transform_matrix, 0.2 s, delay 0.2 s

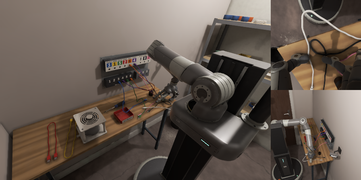R -279 -421 831, 13 -4 -99, 94 -32 13, 36, tips 0 -32 158, 30 125 157, 0 28 160, -30 125 157. Base. Camera 568 162 1562, -52 -66 -55, -81 58 7
matrix: 0.320 0.939 0.126 -0.279 0.947 -0.317 -0.041 -0.421 0.002 0.132 -0.991 0.831; gripper: 0.036; thumb: 0.000 -0.032 0.158; index: 0.030 0.125 0.157; middle: 0.000 0.028 0.160; ring: -0.030 0.125 0.157
base: 0.000 0.000 0.000

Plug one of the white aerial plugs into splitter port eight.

matrix: 0.319 0.939 0.129 -0.278 0.948 -0.317 -0.041 -0.422 0.002 0.136 -0.991 0.862; gripper: 0.035; thumb: 0.000 -0.030 0.158
